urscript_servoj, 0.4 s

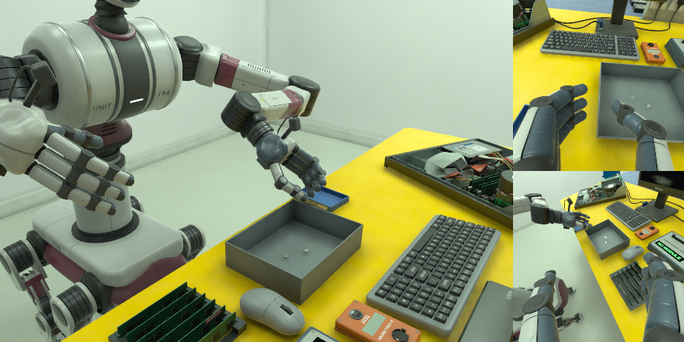R joints 144 83 76 109 -40 -63 47, 580 -280 260, 24 79 -56, 91 -38 -15, 126, tips 0 -75 145, 23 74 147, 0 74 147, -23 74 147. L joints 94 41 100 130 -161 -91 172, 661 132 89, 81 0 -59, 0 -100 0, 34, tips 0 27 145, 23 -25 146, 0 -25 146, -23 -25 146. Torso joints 69. Camera 1079 -550 480, -58 71 -40, 77 64 0
servoj([2.5144, 1.4495, 1.3224, 1.9109, -0.7008, -1.0948, 0.8164]) # right
rq_move(0) # right
set_thumb([0.000, -0.075, 0.145]) # right
set_index([0.023, 0.074, 0.147]) # right
set_middle([0.000, 0.074, 0.147]) # right
set_ring([-0.023, 0.074, 0.147]) # right
servoj([1.6397, 0.7186, 1.7484, 2.2732, -2.8014, -1.5938, 3.0094]) # left
rq_move(186) # left
set_thumb([0.000, 0.027, 0.145]) # left
set_index([0.023, -0.025, 0.146]) # left
set_middle([0.000, -0.025, 0.146]) # left
set_ring([-0.023, -0.025, 0.146]) # left
set_torso([0.069])

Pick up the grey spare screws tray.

servoj([1.6019, 0.6958, 1.7077, 2.1284, -2.8671, -1.4697, 3.0084]) # left
rq_move(215) # left
set_thumb([0.000, 0.019, 0.145]) # left
set_index([0.023, -0.018, 0.146]) # left
set_middle([0.000, -0.018, 0.146]) # left
set_ring([-0.023, -0.018, 0.146]) # left
